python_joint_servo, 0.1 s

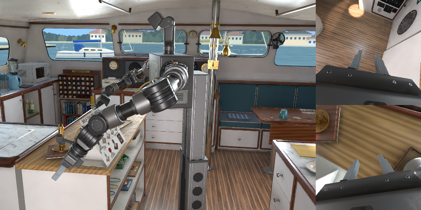R joints 36 69 -62 98 -35 -18 -99, 520 -451 89, 51 18 -84, 32 -95 0, 56. L joints 86 71 -113 96 -24 -12 -81, 592 499 191, 63 -11 -77, -17 -99 0, 37. Torso joints 931. Camera 404 1560 707, -18 -96 -23, -98 18 1
right.servo_j([0.633, 1.196, -1.080, 1.716, -0.602, -0.317, -1.732])
right.gripper.move(0.056)
left.servo_j([1.508, 1.246, -1.974, 1.682, -0.420, -0.217, -1.421])
left.gripper.move(0.037)
torso.move(0.931)

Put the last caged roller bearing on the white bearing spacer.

right.servo_j([0.527, 1.336, -1.077, 1.862, -0.499, -0.373, -1.625])
